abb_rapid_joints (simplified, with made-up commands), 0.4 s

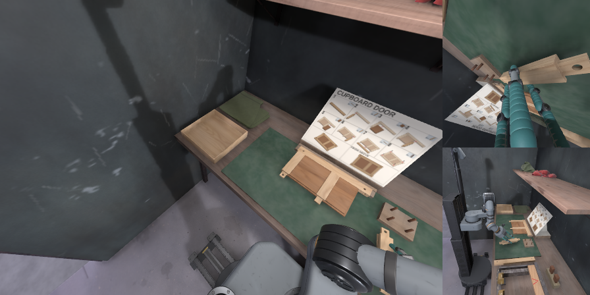R joints -17 97 42 134 69 51 -98, 454 -171 885, 66 16 -73, -71 -17 -68, 48. Torso joints 764. Base. Camera -7 221 1590, 43 43 -80, 71 -71 0
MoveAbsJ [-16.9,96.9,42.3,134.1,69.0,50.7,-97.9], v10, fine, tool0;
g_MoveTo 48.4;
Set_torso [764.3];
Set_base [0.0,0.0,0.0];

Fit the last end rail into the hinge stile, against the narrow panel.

MoveAbsJ [-33.5,99.1,36.5,135.7,84.9,48.2,-90.9], v200, fine, tool0;
g_MoveTo 38.9;
Set_torso [765.3];
